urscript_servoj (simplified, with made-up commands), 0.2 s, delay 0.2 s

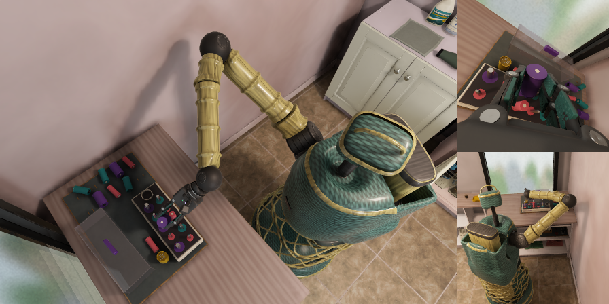R joints 135 39 64 129 67 58 64, 683 -21 181, 74 22 -64, 49 -83 28, 37. Torso joints 413. Base. Camera 571 294 1212, -14 -45 -88, -97 25 3
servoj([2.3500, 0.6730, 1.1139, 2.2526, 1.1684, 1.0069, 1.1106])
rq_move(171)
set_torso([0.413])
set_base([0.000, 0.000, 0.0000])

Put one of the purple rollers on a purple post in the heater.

servoj([2.2744, 0.5761, 1.1910, 2.3127, 0.9238, 1.1643, 1.5968])
rq_move(193)
set_torso([0.412])
set_base([0.000, 0.000, -0.0002])
